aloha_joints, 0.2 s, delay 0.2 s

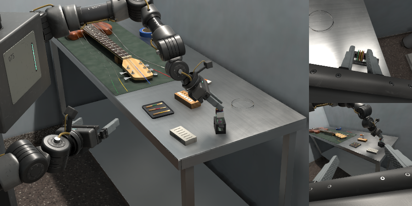R joints 31 67 -31 130 -27 22 -116, 429 -179 258, 20 97 -11, 97 -19 15, 110. L joints 100 27 -124 88 -49 -33 -17, 721 279 96, 69 17 -71, 24 -97 0, 28. Torso joints 691. Camera 900 -1366 959, -22 86 -46, 97 22 -5
[1.753, 0.465, -2.162, 1.543, -0.850, -0.582, -0.300, 0.25, 0.536, 1.162, -0.543, 2.269, -0.474, 0.380, -2.033, 1.00, 0.691]

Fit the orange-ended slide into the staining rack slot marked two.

[1.836, 0.483, -2.139, 1.633, -0.949, -0.563, -0.228, 0.25, 0.534, 1.163, -0.542, 2.269, -0.473, 0.380, -2.034, 1.00, 0.691]
